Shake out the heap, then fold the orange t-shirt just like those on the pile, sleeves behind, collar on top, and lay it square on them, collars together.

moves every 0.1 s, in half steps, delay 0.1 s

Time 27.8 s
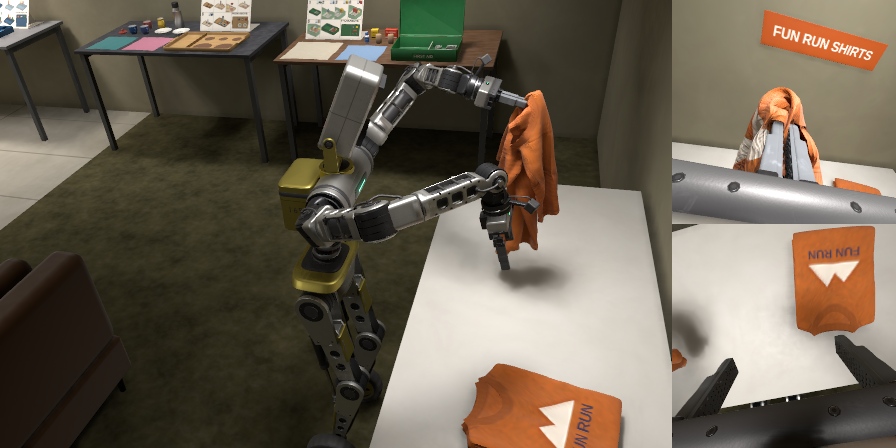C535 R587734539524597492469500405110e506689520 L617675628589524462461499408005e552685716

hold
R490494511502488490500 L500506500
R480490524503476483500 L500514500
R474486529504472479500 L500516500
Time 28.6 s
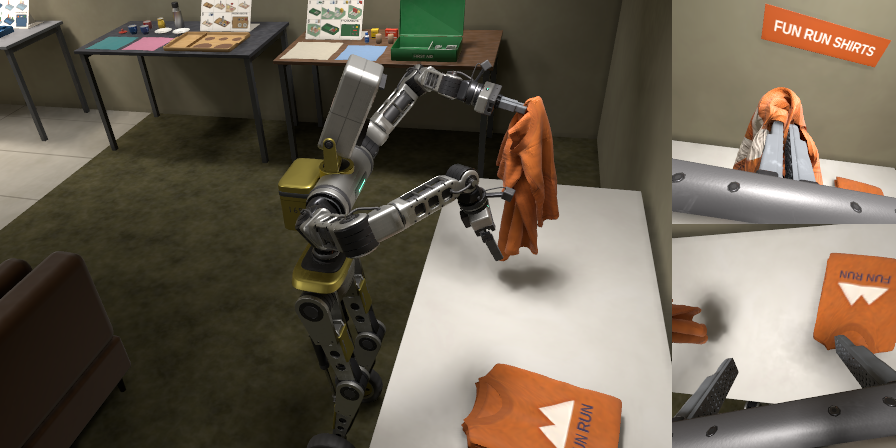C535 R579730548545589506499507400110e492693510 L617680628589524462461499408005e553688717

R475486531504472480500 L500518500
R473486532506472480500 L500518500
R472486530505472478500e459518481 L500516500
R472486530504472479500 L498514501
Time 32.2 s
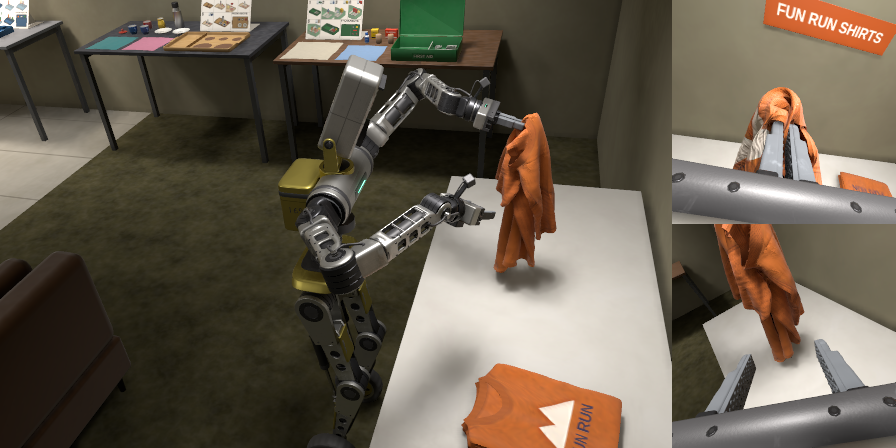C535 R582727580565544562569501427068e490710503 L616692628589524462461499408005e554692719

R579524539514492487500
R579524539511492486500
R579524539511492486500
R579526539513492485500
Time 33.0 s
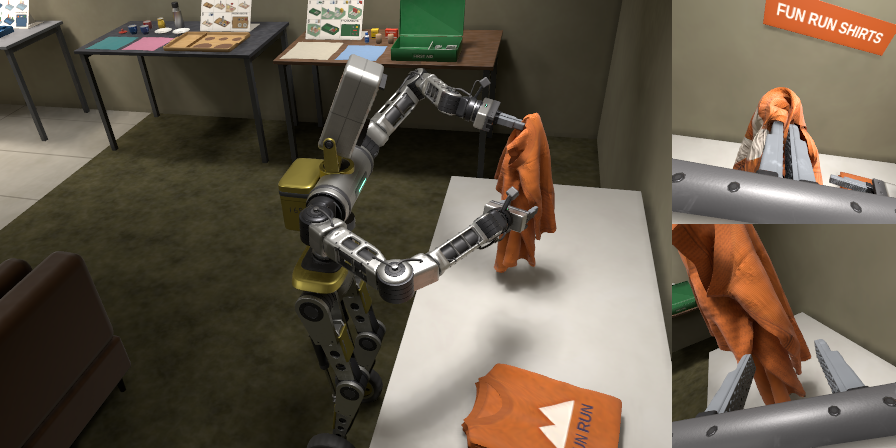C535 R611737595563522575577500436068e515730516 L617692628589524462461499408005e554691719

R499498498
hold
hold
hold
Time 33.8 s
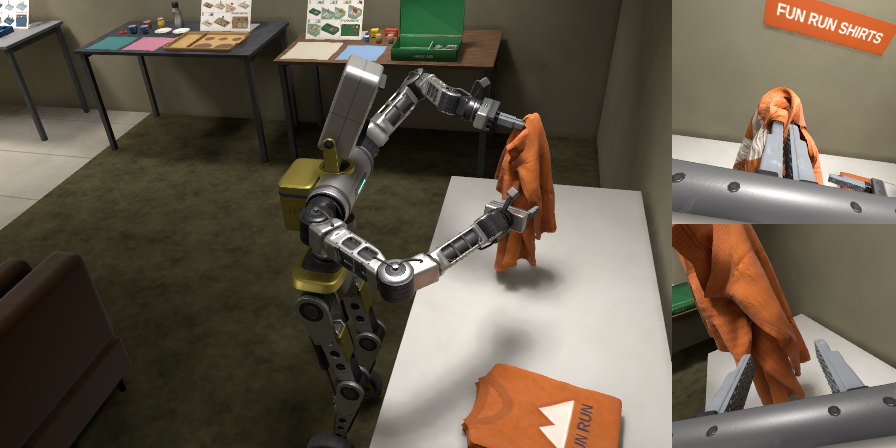C535 R611736594563522574576500435068e515730516 L616692628589524462461499408005e554691719

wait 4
R520508524
R539516548
R550522561
R548520557
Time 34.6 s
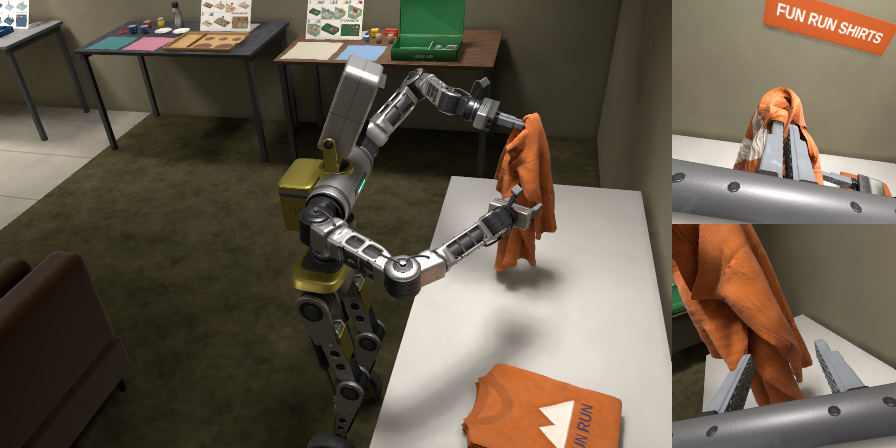C535 R618739603563522575577500436068e523732523 L617692629589524462461499408005e554691719

R547518556
R544518553e540510559
R526514534500500500500e524506538
R509504509e508500512
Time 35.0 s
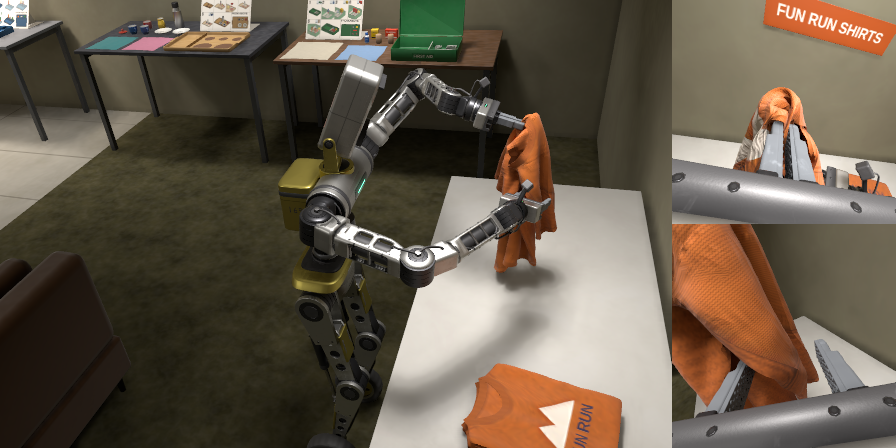C535 R627743613563522575577500436068e531734534 L617692629589524462461499408005e554691719

hold
R499498498
hold
R501500502500500500460
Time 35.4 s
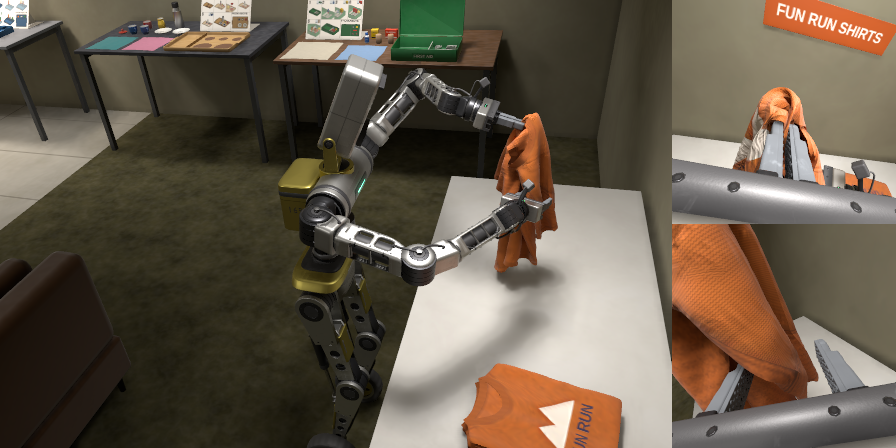C535 R627743613563522575577500436068e531734534 L616692628589524462461499408005e554691719

R500500500500500500460
R500500500500500500460
R498500501500500500465
hold
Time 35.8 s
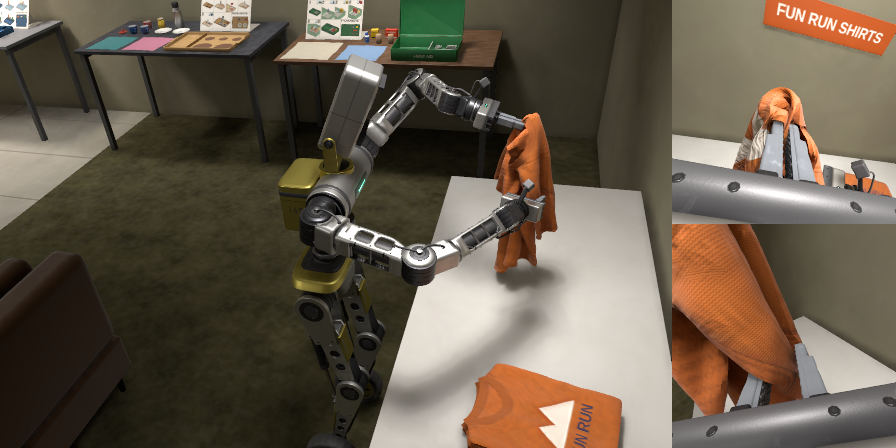C535 R627743613563522575577500436003e531734535 L616692628589524462461499408005e554691719

hold
hold
hold
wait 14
R489466485488504497500 L500504500502502504500
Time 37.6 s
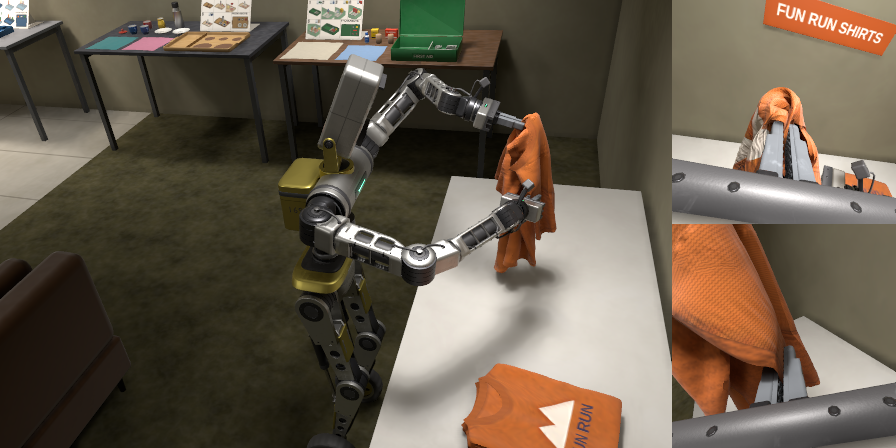C535 R627743613563522575577500436002e531734534 L616692628589524462461499408005e554691719

R476434471475508494500 L499508503503502507500
R467420462470510492500e466362465 L497508503504502509500
R466424463470510492500 L497508503506504508500
R470422463470512492500 L499510503506504508500
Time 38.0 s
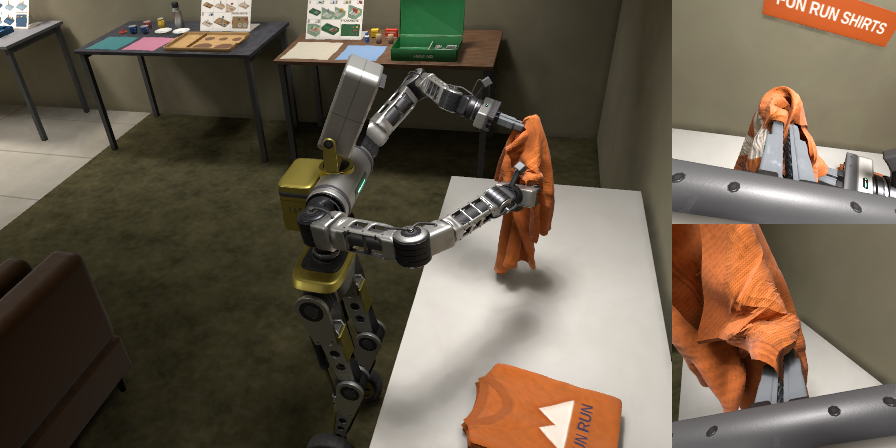C535 R621728606569532565572482432002e524708528 L616694629587530461459500409005e553692720

R471422465470512492500 L499510503504502509500
R469420466470510492500e450404505 L499508503504502509500
R468420464470510492500 L499508503506504508500
R470420463470512492500 L499510503506504508500
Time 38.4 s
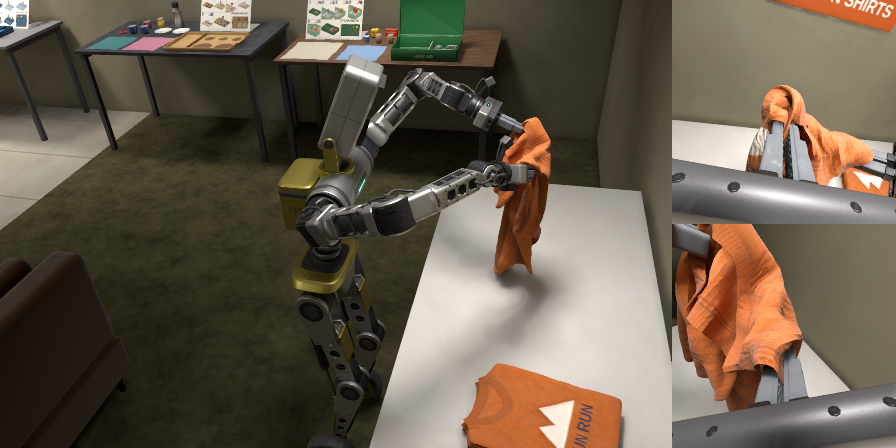C535 R614710598576540551564463433002e513687528 L616696629583538460456500410005e553691720

R470420463470512492500 L499510503504502509500
R470420463470510492500e454448510 L499510503504502509500
R470424468471510493500 L498510501504502509500
R482452480482506495500
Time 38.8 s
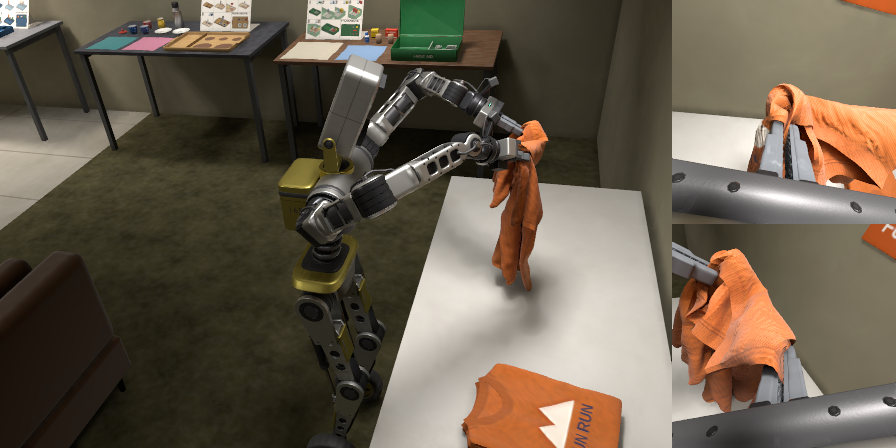C535 R607694590582545534556445438002e503676530 L616698630580544459454500411005e553691720

R495484494
hold
R500500500500500500500
hold
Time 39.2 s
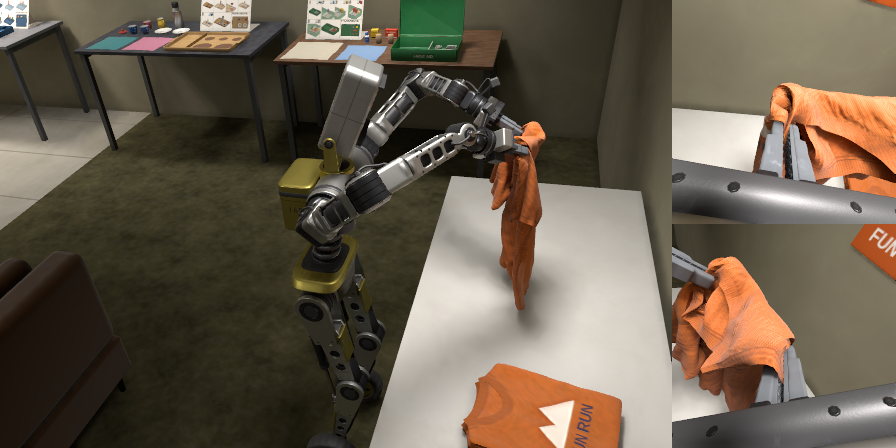C535 R607692589583546533555443439002e503675530 L616698630579545459454500411005e553691719

hold
hold
hold
hold
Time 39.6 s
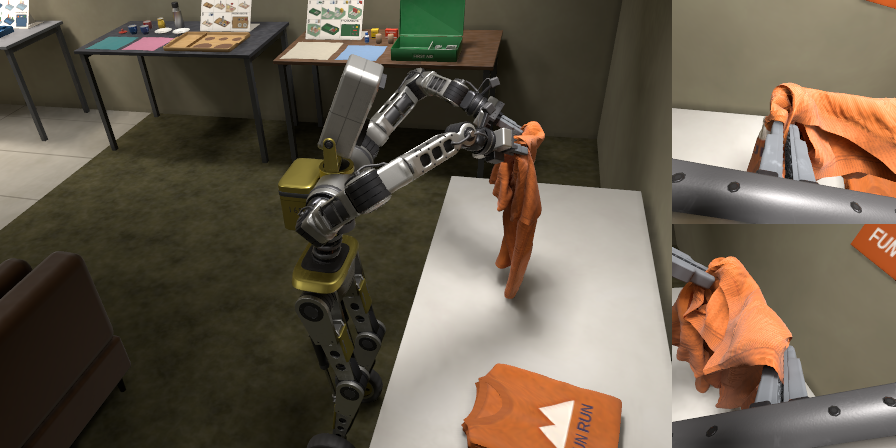C535 R607691590583546533555443439002e502675530 L616698630579545459454500411005e553691719

hold
hold
hold
hold
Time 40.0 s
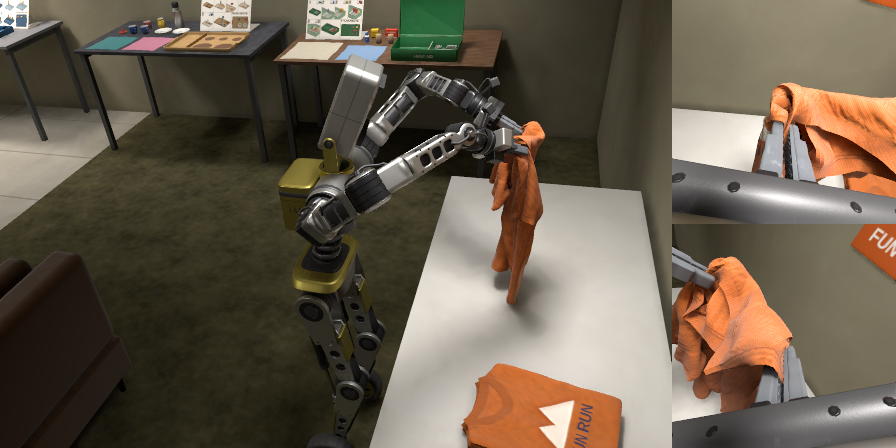C535 R607691590583546533555443439002e502675530 L616698630579545459454500411005e553691719

R500500500
hold
hold
hold
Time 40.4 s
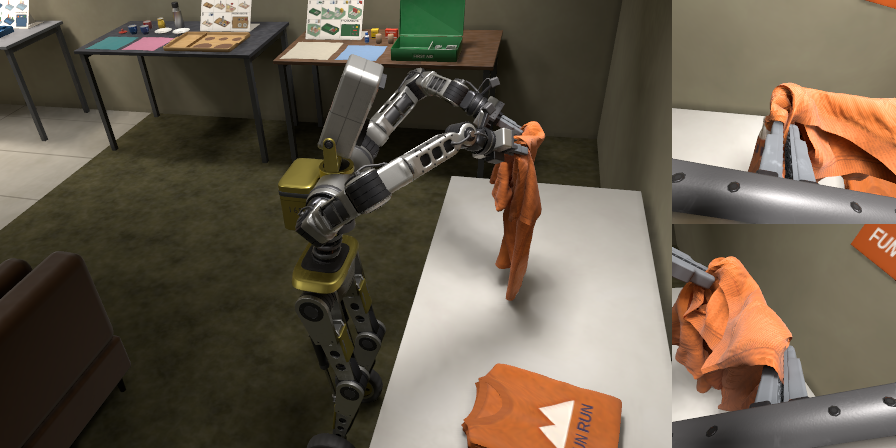C535 R607691590583546533555443439002e503675530 L616698630579545459454500411005e553691719

R500500500
hold
hold
hold
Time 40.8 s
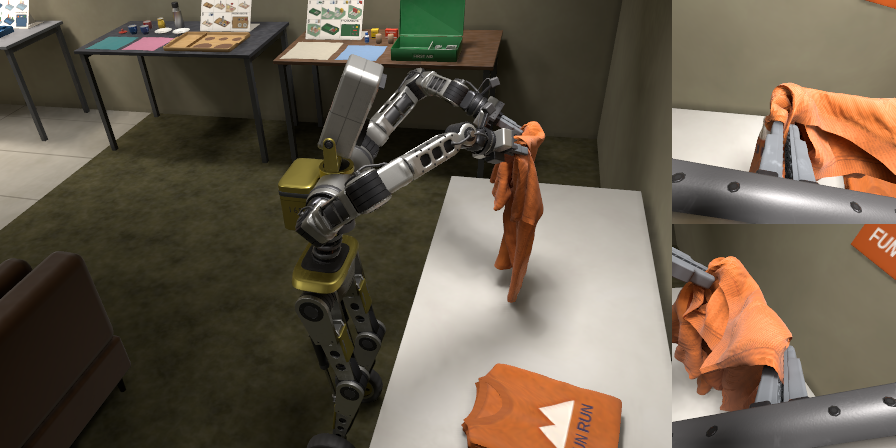C535 R607692590583546533555443439002e503675530 L616698630579545459454500411005e553691719

hold
hold
hold
hold
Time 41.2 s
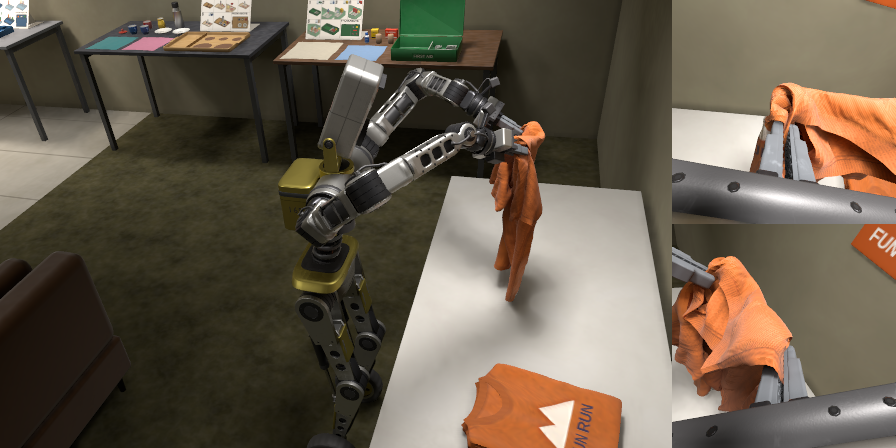C535 R607692590583546533555443439002e503675530 L616698630579545459454500411005e553691719

hold
hold
hold
hold
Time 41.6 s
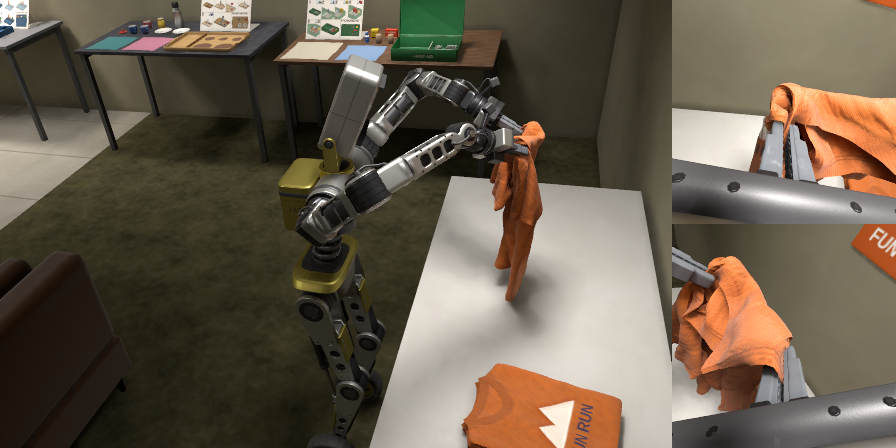C535 R607692590583546533555443439002e503675530 L616698630579545459454500411005e553691719

hold
hold
L501500502500502500540
L501500502500502500540
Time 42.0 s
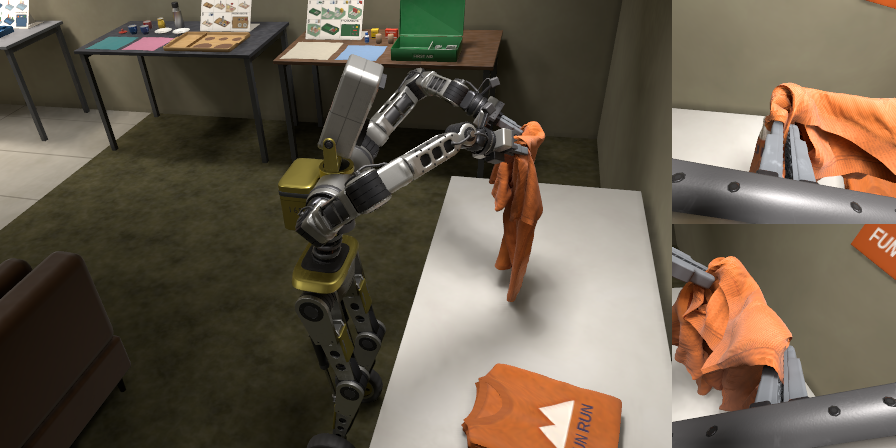C535 R607692590583546533555443439002e503675530 L616698630579545459454500411005e553692720

L500500500500500500540
L499500498500498500533
hold
hold
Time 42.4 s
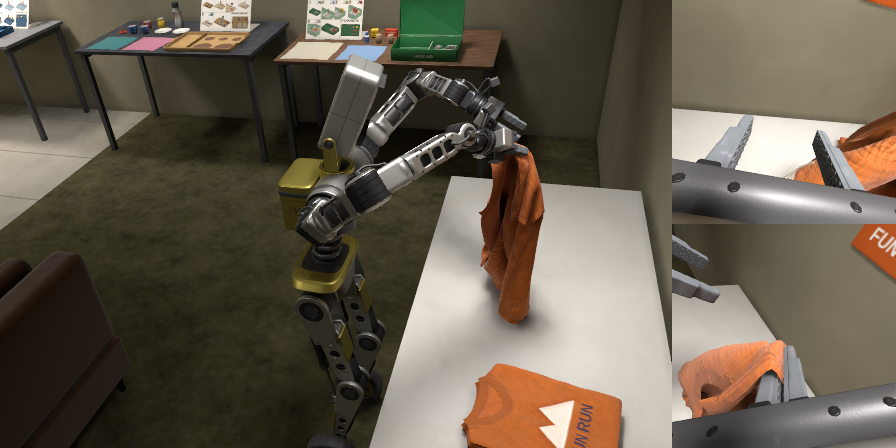C535 R607692590583546533555443439002e503675530 L616698630579545459454500411068e553691720

hold
hold
R497486503496500495500 L494506516503506503500
R493466508488500492500 L483518545505514506500
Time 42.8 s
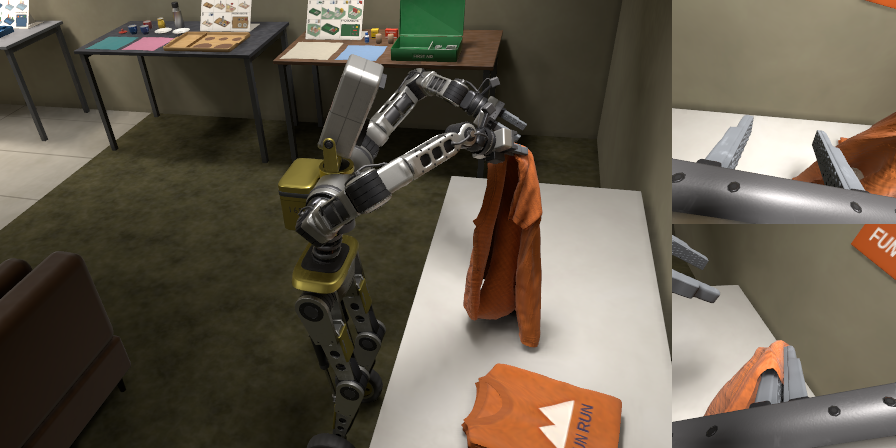C535 R607691589583545532555442440002e502675530 L616699631578546459453501412068e553692721

R489450514482500489500 L476524568507518510500
R488444517481500487500 L473526576507520510500
R489446514481502487500e484472527 L473526571508520512500
R490446511483502486500e484474527 L472526570509520511500
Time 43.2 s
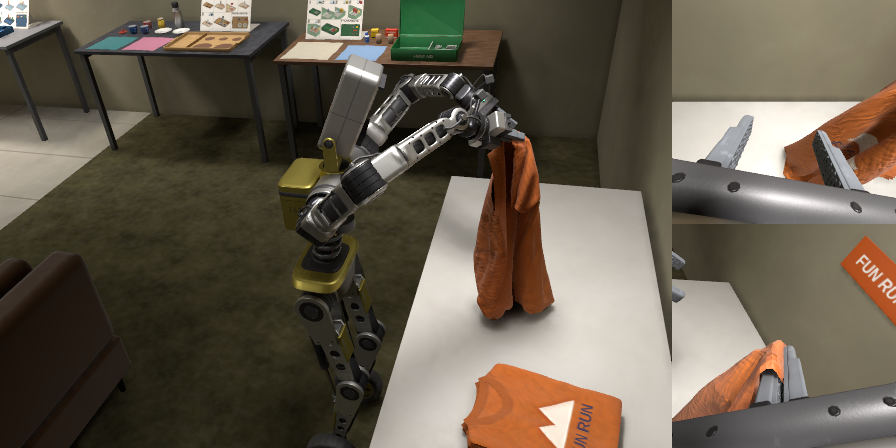C535 R604680593587541526549429449002e500670535 L610704646568554450441501419068e545703734

R488446512483500488500e487478524 L473524571509520511500
R488446512482500489500e488480521 L473526571508520512500
R487444515479500488500e490478526 L475530566506522508500
R486442522479500488500e491478533 L476538555501528502500
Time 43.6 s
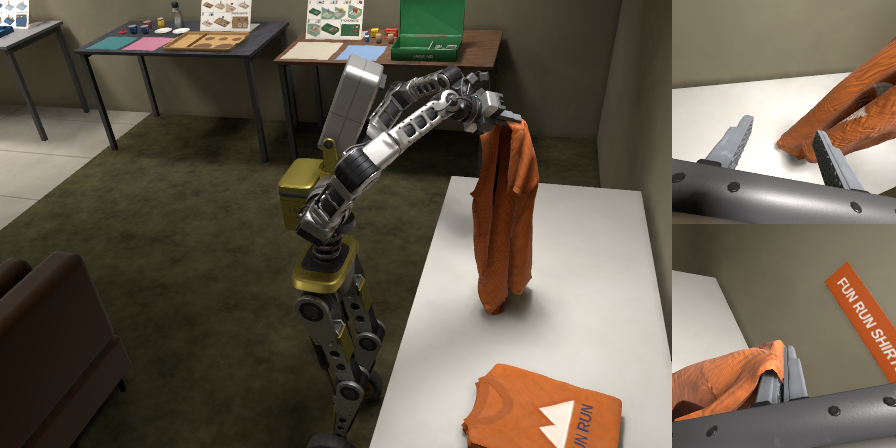C535 R602668595591537520542419459002e497665540 L604710661556561444429500430068e537713742

R485440524477502488500 L479544547497532497500
R484440527475502489500 L479546545494532496500
R484440527475502489500 L479546545494532496500
R486442526477502488500 L479544545494534496500
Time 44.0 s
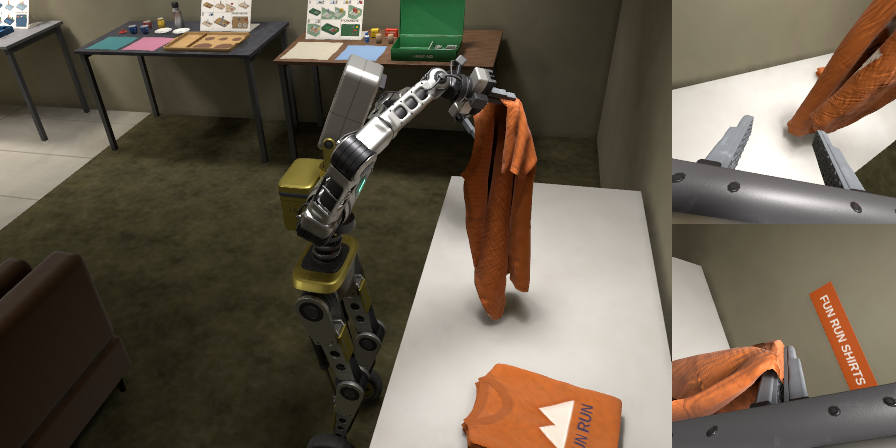C535 R598655601594532513535410474002e496661548 L599720671542558430414499449068e527725748

R486440526477502488500 L477544546497534497500
R486440526475502489500 L478544547497534497500
R487452519481500491500 L482534537497526497500
R493478510491500495500e506500508 L490516518
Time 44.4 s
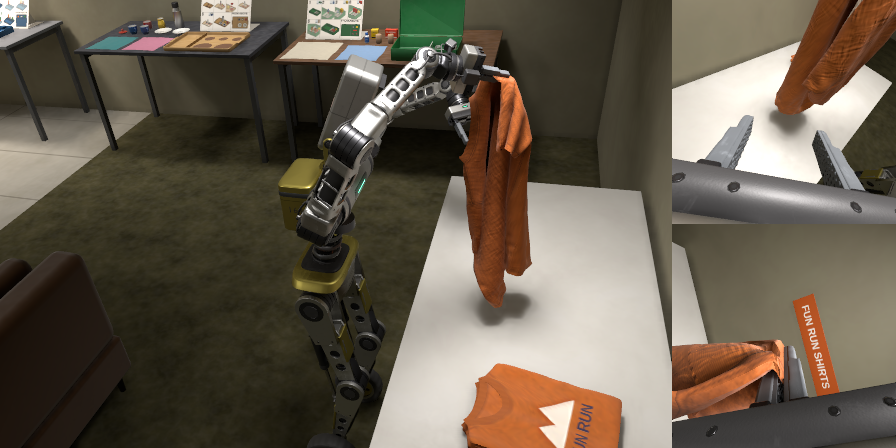C535 R595643606596527507528405489002e495658557 L595728681525554420405500470068e521730750

hold
L501502497500500500500
hold
L500500500
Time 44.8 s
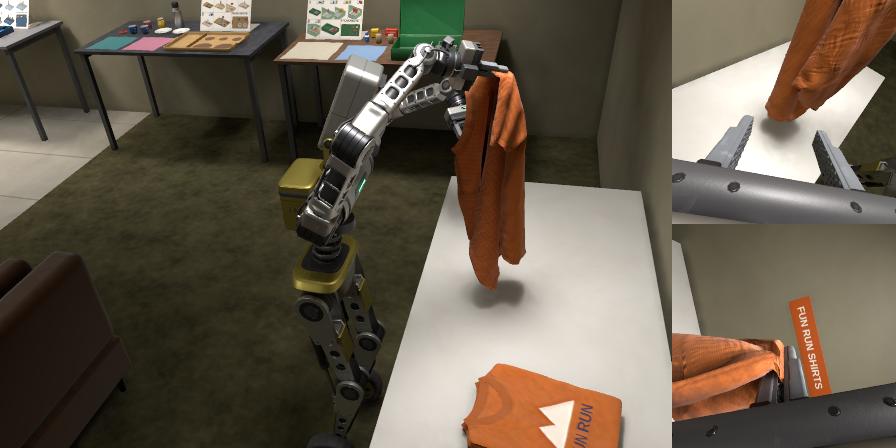C535 R595643606596527507527404490002e496659556 L595729681525554419404500471068e520731750

hold
hold
hold
L502500499
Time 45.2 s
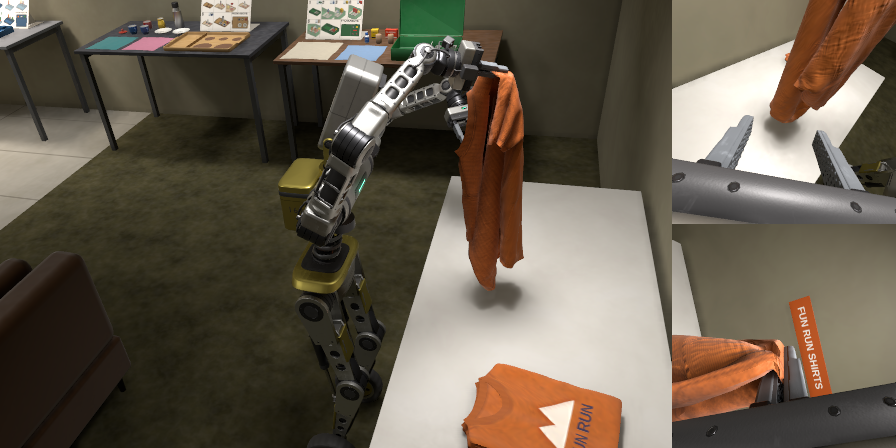C535 R595643606596527507527404490002e496659556 L595729681525554419404500471068e520730750

hold
hold
hold
L498500501
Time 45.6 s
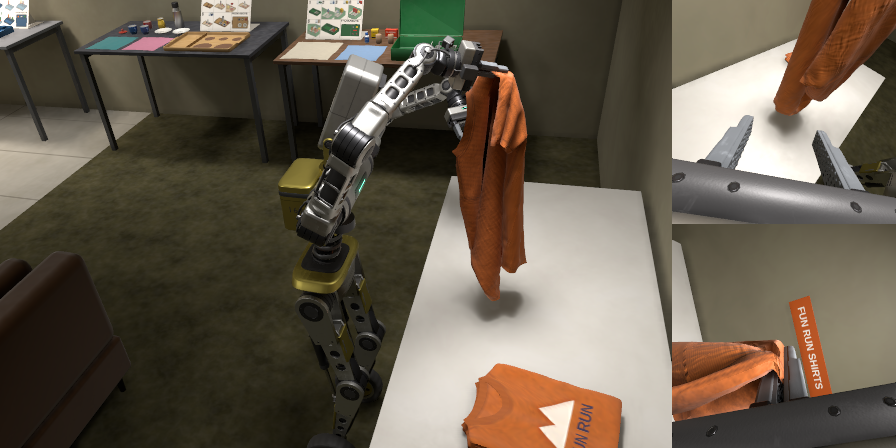C535 R595643606596527507527404490002e496659556 L595729681525554419404500471068e521730750

hold
hold
hold
hold
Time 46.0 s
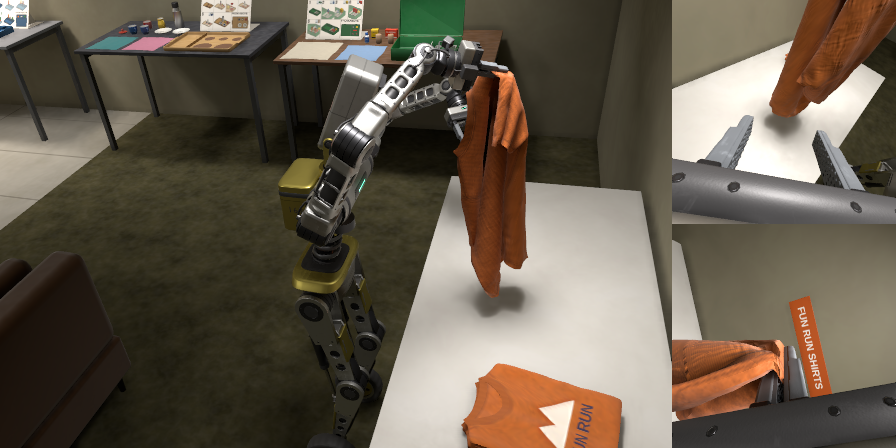C535 R595643606596527507527404490002e496659556 L595729681525554419404500471068e521730750

hold
hold
hold
hold
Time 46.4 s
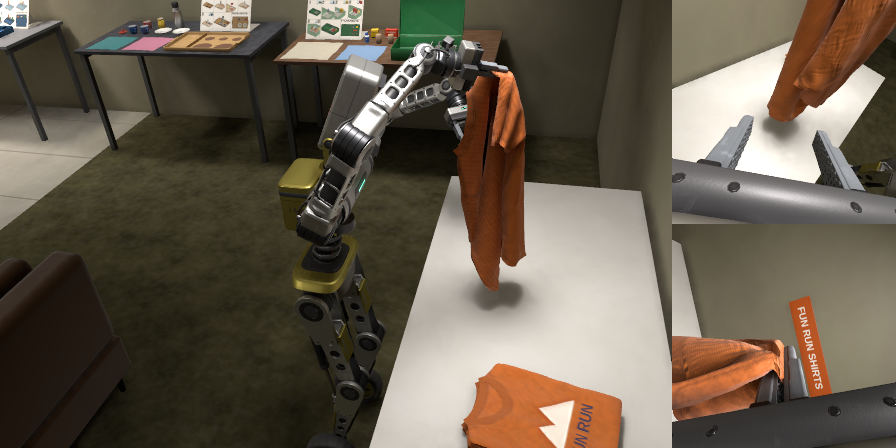C535 R595643606596527507527404490002e496659556 L595729681525554419404500471068e520730750

hold
hold
hold
hold
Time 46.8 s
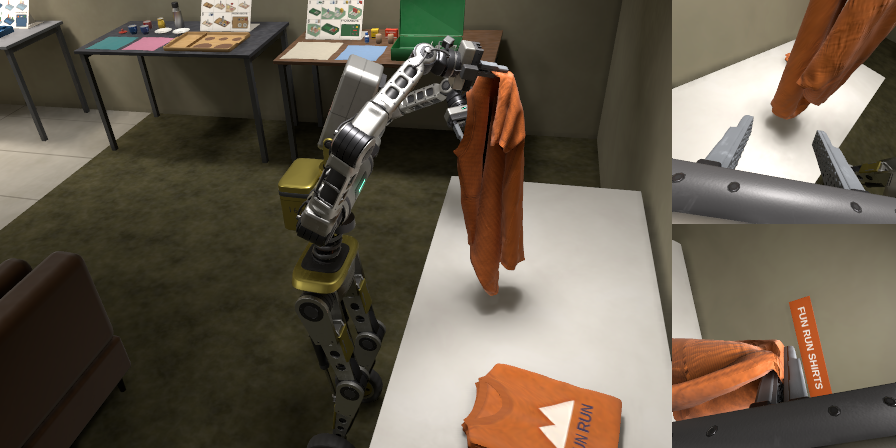C535 R595643606596527507527404490002e496659556 L595729681525554419404500471068e520730750

hold
hold
hold
hold
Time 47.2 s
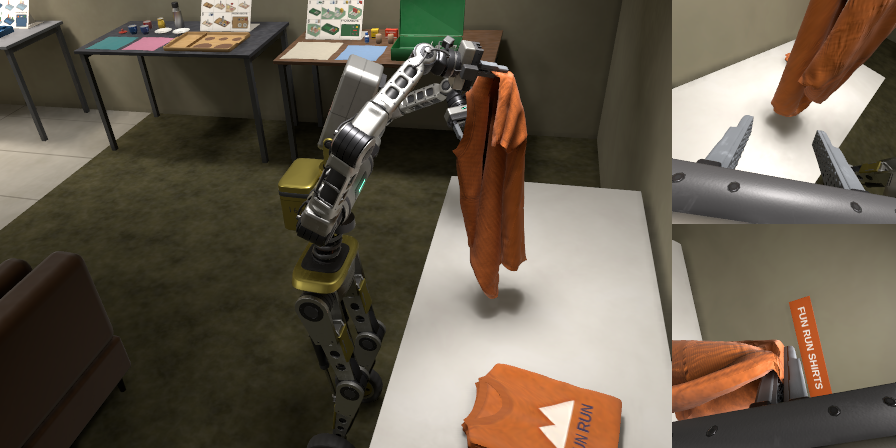C535 R595643606596527507527404490002e496659556 L595729681525554419404500471068e521730750

hold
hold
hold
hold
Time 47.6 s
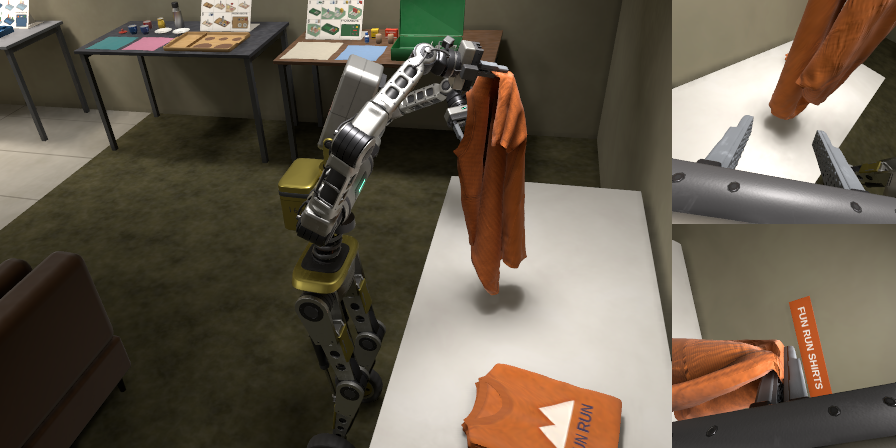C535 R595643606596527507527404490002e496659556 L595729681525554419404500471068e521730750

hold
hold
hold
hold
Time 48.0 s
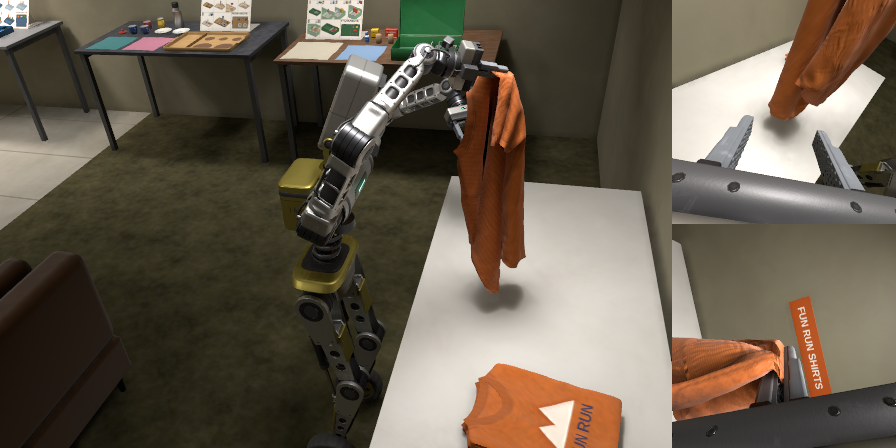C535 R595643606596527507527404490002e496659556 L595729681525554419404500471068e521730750

hold
hold
hold
hold
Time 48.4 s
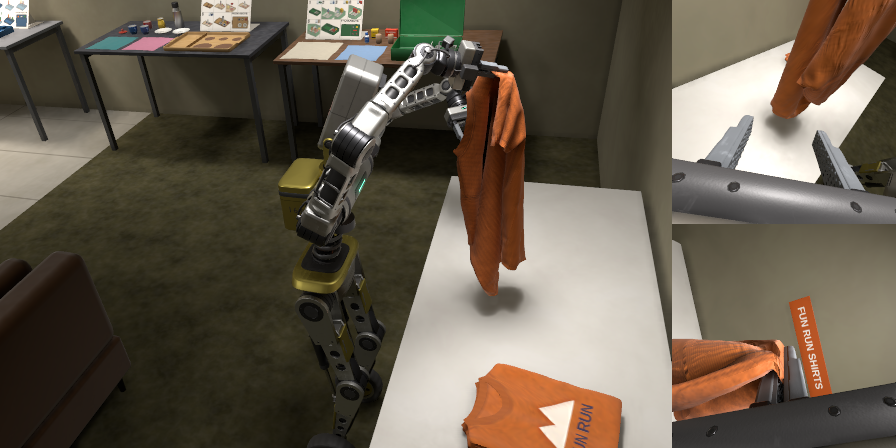C535 R595643606596527507527404490002e496659556 L595729681525554419404500471068e521730750

hold
hold
hold
hold
